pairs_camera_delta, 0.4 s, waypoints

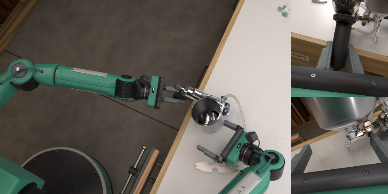R 220 127 978, -73 -36 58, 61 -72 32, 110. L 132 0 1046, 99 17 -1, -16 96 -22, 25. Camera 1926, -8 -32 -94

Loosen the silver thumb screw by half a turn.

R: position x=-11 y=-1 z=+7 rotation rx=-0.7 ry=-0.9 rz=-1.3 grip=-1 | L: position x=+4 y=+3 z=-2 rotation rx=+0.3 ry=+0.1 rz=-0.4 grip=-25
